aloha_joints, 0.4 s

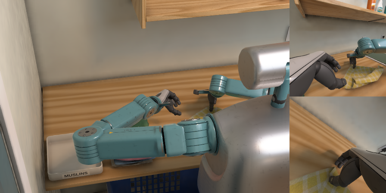R joints 64 4 -74 71 19 -88 86, 573 -31 16, 0 0 -100, 91 -40 0, 38, tips 15 20 124, 21 73 125, 4 73 126. L joints 55 77 -67 129 58 -23 66, 430 172 157, 1 -67 -74, -98 13 -14, 34, tips 15 -22 124, 21 -71 125, 4 -71 125. Torso joints 330. Base. Camera -742 553 1234, 75 -16 -64, -20 -98 1
[0.956, 1.338, -1.171, 2.259, 1.011, -0.409, 1.152, 0.35, 0.015, -0.022, 0.124, 0.021, -0.071, 0.125, 0.004, -0.071, 0.125, 1.116, 0.078, -1.288, 1.243, 0.323, -1.536, 1.501, 0.40, 0.015, 0.020, 0.124, 0.021, 0.073, 0.125, 0.004, 0.073, 0.126, 0.330, 0.000, 0.000, 0.000]

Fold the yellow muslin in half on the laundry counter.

[0.957, 1.338, -1.171, 2.259, 1.011, -0.409, 1.152, 0.35, 0.016, -0.022, 0.125, 0.021, -0.071, 0.126, 0.004, -0.072, 0.126, 1.113, 0.081, -1.288, 1.248, 0.322, -1.537, 1.503, 0.33, 0.015, 0.024, 0.124, 0.021, 0.069, 0.125, 0.004, 0.068, 0.125, 0.330, 0.000, 0.000, 0.000]
